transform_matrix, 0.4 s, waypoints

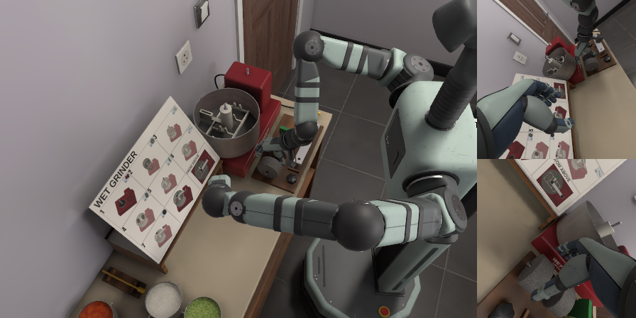R 449 -132 918, 0 1 -100, 94 -35 -1, 81, tips 13 -10 103, 18 88 104, 3 89 105, -10 89 102. L 563 152 1146, 1 0 -100, -17 98 -1, 45, tips 12 -11 104, 18 -68 106, 3 -68 105, -10 -69 102. Base. Camera 450 640 2085, 8 -55 -83, -100 -9 -4
right matrix: 0.346 0.938 -0.004 0.449 0.938 -0.346 0.005 -0.132 0.004 -0.005 -1.000 0.918; gripper: 0.081; thumb: 0.013 -0.010 0.103; index: 0.018 0.088 0.104; middle: 0.003 0.089 0.105; ring: -0.010 0.089 0.102
left matrix: -0.985 -0.173 0.010 0.563 -0.173 0.985 -0.004 0.152 -0.009 -0.005 -1.000 1.146; gripper: 0.045; thumb: 0.012 -0.011 0.104; index: 0.018 -0.068 0.106; middle: 0.003 -0.068 0.105; ring: -0.010 -0.069 0.102
base: 0.000 0.000 0.000

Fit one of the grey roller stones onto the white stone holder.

right matrix: 0.346 0.938 -0.004 0.454 0.938 -0.346 0.007 -0.132 0.005 -0.006 -1.000 0.859; thumb: 0.013 -0.010 0.104; index: 0.018 0.089 0.105
left matrix: -0.985 -0.173 0.010 0.563 -0.173 0.985 -0.004 0.152 -0.009 -0.006 -1.000 1.145; thumb: 0.013 -0.011 0.104; index: 0.018 -0.068 0.105; middle: 0.004 -0.068 0.105
